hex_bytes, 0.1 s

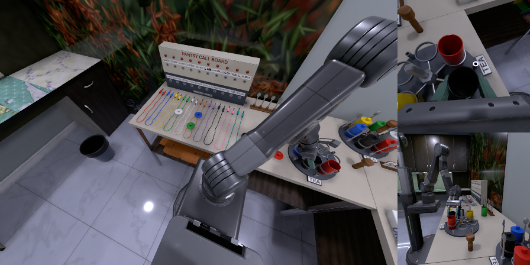R 577 633 259, 51 77 -39, -60 0 -80, 52. Base. Camera 699, 0 82 57, 100 0 0

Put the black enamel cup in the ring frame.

8008008008008008006C2800800800
